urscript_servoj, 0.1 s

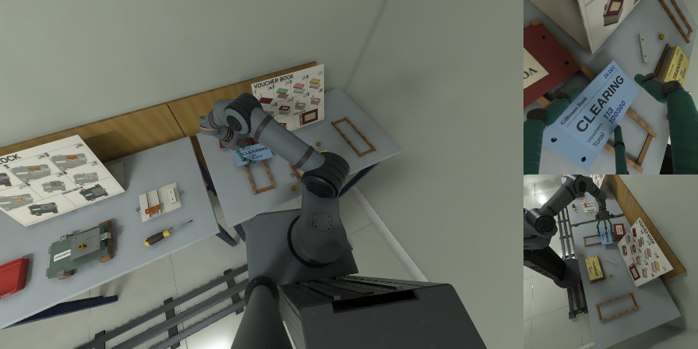R joints 17 -66 67 71 -53 82 -147, 545 125 61, 10 -59 -80, 14 -79 60, 116. Torso joints 773. Base. Camera 5 161 808, 47 -6 -88, -13 -99 0
servoj([0.2980, -1.1457, 1.1742, 1.2389, -0.9337, 1.4373, -2.5684])
rq_move(24)
set_torso([0.773])
set_base([0.000, 0.000, 0.0000])

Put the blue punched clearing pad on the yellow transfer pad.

servoj([0.3260, -1.1655, 1.0567, 1.3229, -0.9487, 1.4758, -2.6084])
rq_move(44)
